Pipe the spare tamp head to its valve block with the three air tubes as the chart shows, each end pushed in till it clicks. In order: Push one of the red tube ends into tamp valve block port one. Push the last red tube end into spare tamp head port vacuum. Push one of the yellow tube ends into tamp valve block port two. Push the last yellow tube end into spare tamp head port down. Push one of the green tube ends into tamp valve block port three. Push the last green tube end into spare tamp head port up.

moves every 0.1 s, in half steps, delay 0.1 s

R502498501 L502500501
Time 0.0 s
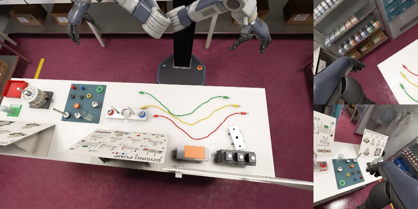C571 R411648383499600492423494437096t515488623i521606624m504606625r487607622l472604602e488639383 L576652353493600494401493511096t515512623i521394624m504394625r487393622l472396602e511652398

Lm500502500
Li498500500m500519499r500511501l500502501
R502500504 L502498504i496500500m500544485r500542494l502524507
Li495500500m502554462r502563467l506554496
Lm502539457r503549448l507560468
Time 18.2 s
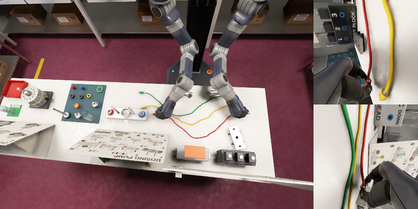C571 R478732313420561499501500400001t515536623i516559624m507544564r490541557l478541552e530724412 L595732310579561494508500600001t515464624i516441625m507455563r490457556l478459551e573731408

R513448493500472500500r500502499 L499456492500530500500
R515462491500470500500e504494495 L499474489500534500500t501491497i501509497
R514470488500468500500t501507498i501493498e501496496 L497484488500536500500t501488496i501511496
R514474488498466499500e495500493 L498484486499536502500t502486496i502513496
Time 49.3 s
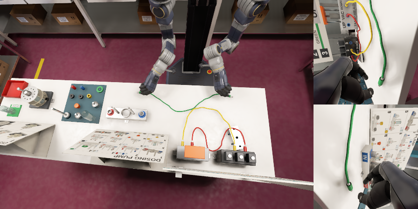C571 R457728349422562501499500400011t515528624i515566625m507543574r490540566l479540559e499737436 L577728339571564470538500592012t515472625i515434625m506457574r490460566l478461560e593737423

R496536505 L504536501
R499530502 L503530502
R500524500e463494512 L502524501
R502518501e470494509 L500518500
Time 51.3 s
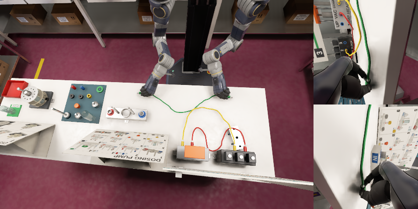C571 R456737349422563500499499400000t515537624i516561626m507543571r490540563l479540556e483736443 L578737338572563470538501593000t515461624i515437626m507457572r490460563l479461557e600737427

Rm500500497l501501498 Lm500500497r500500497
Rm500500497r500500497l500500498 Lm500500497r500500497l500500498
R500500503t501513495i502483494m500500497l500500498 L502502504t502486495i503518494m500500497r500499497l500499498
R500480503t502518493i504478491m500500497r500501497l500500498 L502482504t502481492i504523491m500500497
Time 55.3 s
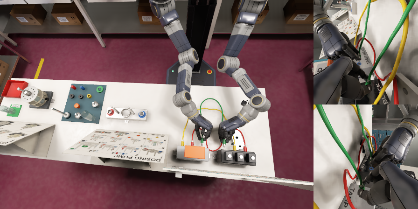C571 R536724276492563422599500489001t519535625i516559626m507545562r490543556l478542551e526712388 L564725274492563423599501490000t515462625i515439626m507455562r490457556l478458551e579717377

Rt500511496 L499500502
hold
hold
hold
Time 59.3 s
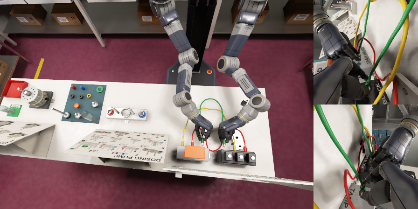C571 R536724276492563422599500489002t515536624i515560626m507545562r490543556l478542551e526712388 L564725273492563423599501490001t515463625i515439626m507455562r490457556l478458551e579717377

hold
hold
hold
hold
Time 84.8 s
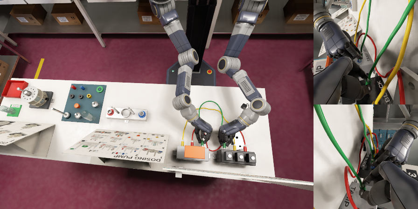C571 R536725273492563423599500490001t515537624i516559626m507545562r490543556l478542551e525710385 L563724269492563423600501490000t515462625i515439626m507455562r490457556l478458551e579714373

R498496506
R499498507
R498498509t502515495i503486495 Lt500487495i502513496
Rt502510497i502491497 Lt501485494i503515495
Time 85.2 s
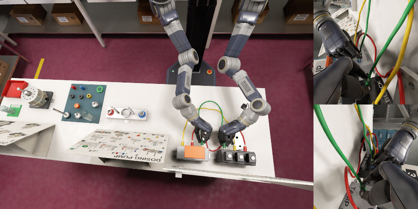C571 R536725274492563422599500489001t515537624i516559626m507545562r490543556l478542551e525711386 L563724269492563423600501490000t515462625i515439626m507455562r490457556l478458551e579714373

Lt501487495i502513496
Ri501490497 Lt501489497i502511497
Li501511497
Lt501488496
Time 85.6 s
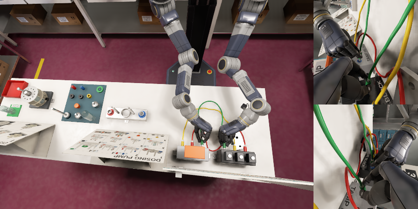C571 R535725274492563422599500489001t515536624i516560626m507545562r490543556l478542551e525711386 L563724269492563423600501490000t514462624i516439626m507455562r490457556l478458551e579714373

Lt502485495i502514496
Lt502484494i503516495
Lt501489497i501511497
hold
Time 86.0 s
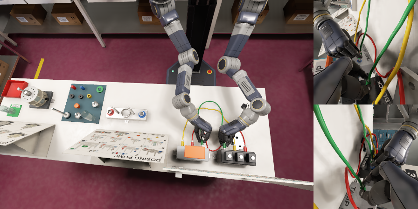C571 R535725274492563422599500489001t515536624i516560626m507545562r490543556l478542551e525711386 L563724269492563423600501490000t514462624i516439626m507455562r490457556l478458551e579714373

Lt501488496i501512496
Lt502486495i502514496
Lt502488495i502512496
Lt502489496i502511497
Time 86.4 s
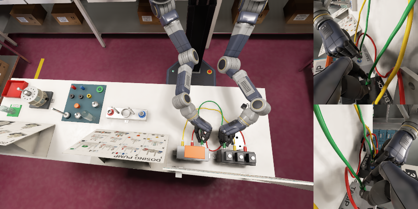C571 R535725274492563422599500489001t515536624i516560626m507545562r490543556l478542551e525711386 L563724269492563423600501490000t514462624i515438626m507455562r490457556l478458551e579714373

hold
hold
hold
hold
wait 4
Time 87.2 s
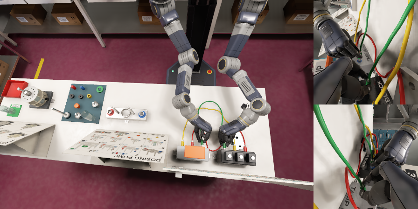C571 R535725274492563422599500489001t514536624i516560626m507545562r490543556l478542551e525711386 L563724269492563423600501490000t514462624i516439626m507455562r490457556l478458551e579714373

hold
hold
Rt504510497
hold
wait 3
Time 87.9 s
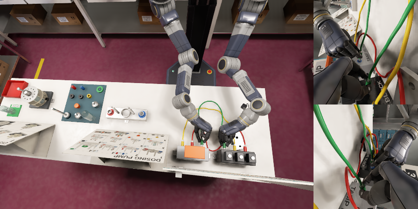C571 R535725274492563422599500489001t516536624i516560626m507545562r490543556l478542551e525711386 L563724269492563423600501490000t514462624i516439626m507455562r490457556l478458551e579714373

hold
hold
hold
R500496503506500499500
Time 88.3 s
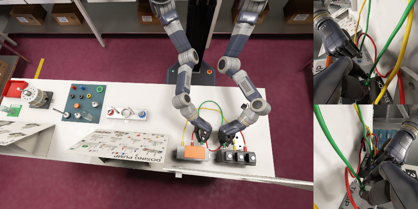C571 R535725274492563422599500489001t516536624i516560626m507545562r490543556l478542551e525711386 L563724269492563423600501490000t514462624i516439626m507455562r490457556l478458551e579714373

R502494501511500499500
R500492500512500497500
R499492502511500499500
hold
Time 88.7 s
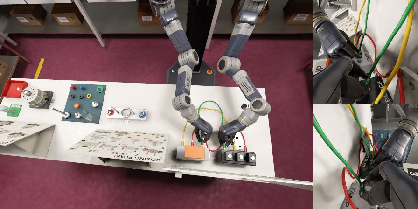C571 R536724274492569428599500489001t516536624i516560626m507545562r490543556l478542551e525709384 L563724269492563423600501490000t514462624i516439626m507455562r490457556l478458551e579714373

Lt503489497
hold
hold
R498500499t501511497
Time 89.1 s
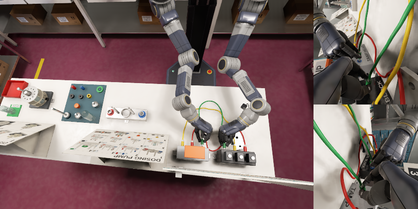C571 R536724274492570429599500489001t516536624i516560626m507545562r490543556l478542551e525707383 L563724269492563423600501490000t515462625i516439626m507455562r490457556l478458551e579714373

R498502493
R498500493
R497498495
hold
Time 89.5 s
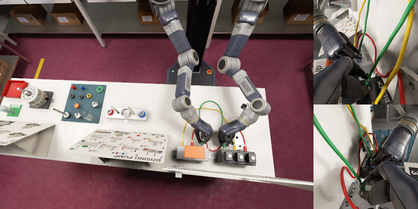C571 R536725273492570429599500489001t515537624i516560626m507545562r490543556l478542551e525707382 L563724269492563423600501490000t515462625i516439626m507455562r490457556l478458551e579714373

Rt502512495i502488496
Rt502514495i502486496 L500500500
Rt502516494i502484494
R498498499t502518493i502482493
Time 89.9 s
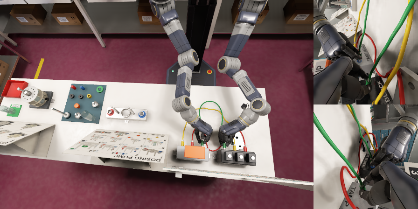C571 R536724273493570429599500490001t516537624i516560626m507545562r490543556l478542551e524706381 L563724269492563423599501490000t515462625i516439626m507455562r490457556l478458551e579714373

Rt503519492i503480492
Rt503521492i504480492
hold
Rt502520492i502479492
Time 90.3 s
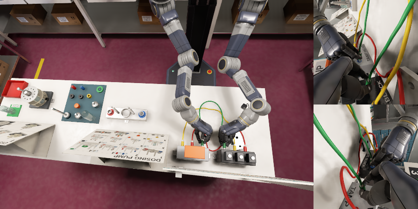C571 R536724273492570429599500489000t516537624i518560626m507545562r490543556l478542551e524706381 L563724269492563423599501490000t515462625i516439626m507455562r490457556l478458551e579714373

hold
hold
hold
hold
